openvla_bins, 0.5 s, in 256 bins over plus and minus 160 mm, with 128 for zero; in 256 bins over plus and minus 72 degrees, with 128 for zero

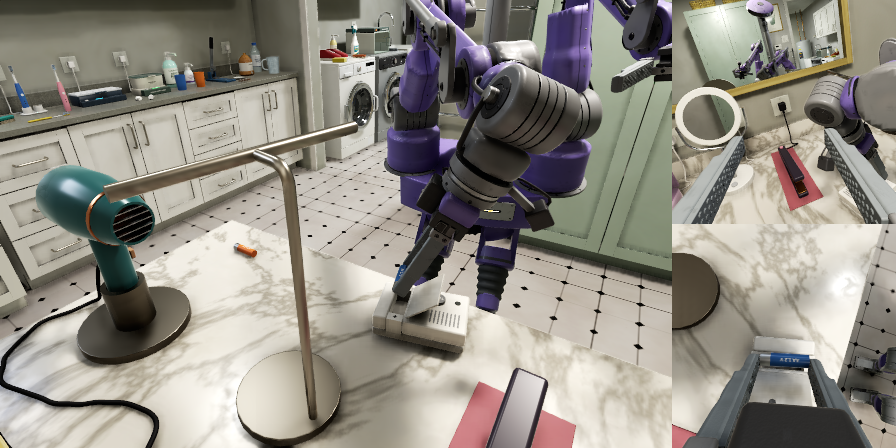R 95 65 512, -37 73 57, 35 -45 82, 49. L 345 -147 396, -76 39 -52, -63 -21 75, 80. Camera 1205, -4 -88 -47

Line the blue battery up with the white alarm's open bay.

128 149 140 128 128 128 118 128 128 128 128 128 128 255
